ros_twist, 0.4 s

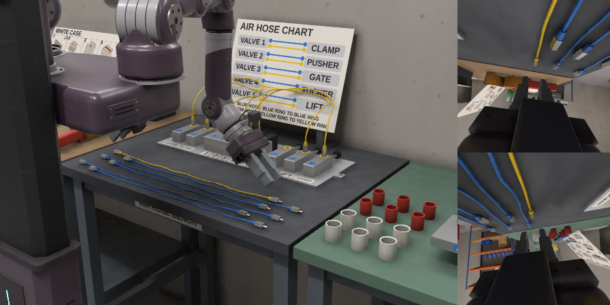R 367 -255 64, 0 -73 -68, 100 0 0, 24. L 370 301 65, 0 72 -69, -100 0 0, 24. Base. Camera -730 -1020 621, 73 59 -34, 63 -78 -2

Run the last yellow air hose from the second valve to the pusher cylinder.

right_twist: {linear: {x: -0.003, y: 0.000, z: -0.004}, angular: {x: 0.00, y: 0.00, z: 0.00}}
right_gripper: {position: 0.024}
left_twist: {linear: {x: -0.004, y: 0.005, z: -0.003}, angular: {x: 0.00, y: 0.00, z: 0.00}}
left_gripper: {position: 0.024}
cmd_vel: {linear: {x: 0.000, y: 0.000}, angular: {z: 0.000}}
